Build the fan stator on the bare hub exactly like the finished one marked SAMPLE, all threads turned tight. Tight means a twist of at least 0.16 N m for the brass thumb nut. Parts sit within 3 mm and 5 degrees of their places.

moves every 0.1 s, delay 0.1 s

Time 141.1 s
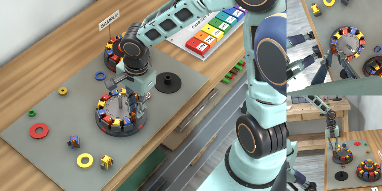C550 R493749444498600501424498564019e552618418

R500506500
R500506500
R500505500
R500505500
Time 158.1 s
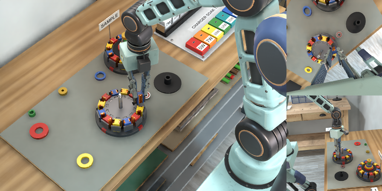C550 R495745459500600499594500534019e548619416

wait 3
R499500501
R498500502501500499500
R498501502e500501504
R499503500
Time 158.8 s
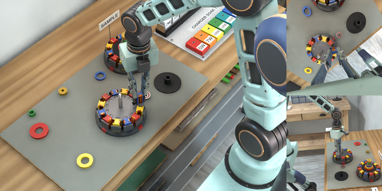C550 R495745459501600500594499534019e547619416

R501505500
R500506500
R500506500
R500505500
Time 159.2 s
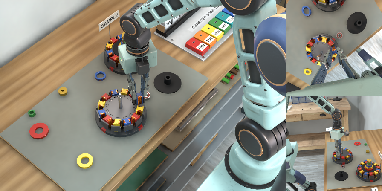C550 R495747459501600500594499534019e547620418

R500505500
R500506500
R500506500
R500505500
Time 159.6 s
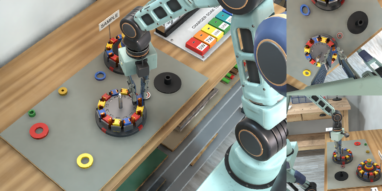C550 R495750459501600500594499534019e545621419

R500505500
R500505500
R500506500
R500506500
